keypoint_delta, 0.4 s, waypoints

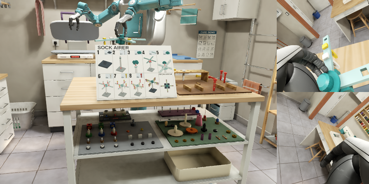R -547 -26 1863, -3 100 -4, -59 -5 -81, 27, tips 15 18 124, 15 76 125, 6 44 75. L -114 14 1473, -1 100 1, 67 0 74, 45, tips 15 -16 124, 24 -77 126, 6 -77 125. Base. Camera 1208, 1 27 96, 100 -2 0

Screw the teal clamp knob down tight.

R500500500497499496502500504t500500500m500500500 L499500500475500502530500494t500493500m500509500 B500500500
